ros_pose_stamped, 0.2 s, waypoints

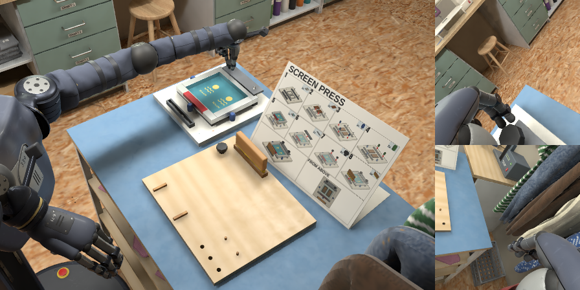R 361 -200 1200, 0 0 -100, 100 0 0, 96, tips 15 -12 123, 21 106 124, 4 106 125, -13 107 122, -28 104 102. L 504 761 949, 0 0 -100, 36 -93 0, 40, tips 15 -19 124, 24 -74 125, 6 -75 125, -10 -40 66, -21 -39 59. Base. Camera 659 -585 1933, -10 68 -72, 99 15 0
right_pose: {position: {x: 0.3611, y: -0.2001, z: 1.1996}, orientation: {x: 0.707, y: 0.707, z: 0.000, w: 0.000}}
right_gripper: {position: 0.0960}
right_thumb: {thumb_x: 0.0149, thumb_y: -0.0121, thumb_z: 0.1231}
right_index: {index_x: 0.0211, index_y: 0.1057, index_z: 0.1242}
right_middle: {middle_x: 0.0039, middle_y: 0.1063, middle_z: 0.1253}
right_ring: {ring_x: -0.0125, ring_y: 0.1067, ring_z: 0.1216}
right_little: {little_x: -0.0281, little_y: 0.1044, little_z: 0.1022}
left_pose: {position: {x: 0.5045, y: 0.7611, z: 0.9486}, orientation: {x: -0.983, y: -0.185, z: 0.000, w: 0.001}}
left_gripper: {position: 0.0402}
left_thumb: {thumb_x: 0.0149, thumb_y: -0.0191, thumb_z: 0.1241}
left_index: {index_x: 0.0239, index_y: -0.0741, index_z: 0.1253}
left_middle: {middle_x: 0.0063, middle_y: -0.0747, middle_z: 0.1249}
left_ring: {ring_x: -0.0099, ring_y: -0.0399, ring_z: 0.0657}
left_little: {little_x: -0.0211, little_y: -0.0389, little_z: 0.0594}
base: {forward: 0.0000, left: 0.0000, turn_left: 0.000}

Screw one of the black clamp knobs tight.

right_pose: {position: {x: 0.3618, y: -0.2006, z: 1.1993}, orientation: {x: 0.707, y: 0.707, z: 0.000, w: 0.000}}
right_thumb: {thumb_x: 0.0149, thumb_y: -0.0120, thumb_z: 0.1231}
left_pose: {position: {x: 0.5058, y: 0.7604, z: 0.9483}, orientation: {x: -0.983, y: -0.181, z: 0.000, w: 0.001}}
left_gripper: {position: 0.0339}
left_thumb: {thumb_x: 0.0149, thumb_y: -0.0251, thumb_z: 0.1241}
left_index: {index_x: 0.0239, index_y: -0.0681, index_z: 0.1253}
left_middle: {middle_x: 0.0063, middle_y: -0.0697, middle_z: 0.1249}
left_ring: {ring_x: -0.0099, ring_y: -0.0400, ring_z: 0.0658}
left_little: {little_x: -0.0209, little_y: -0.0397, little_z: 0.0586}
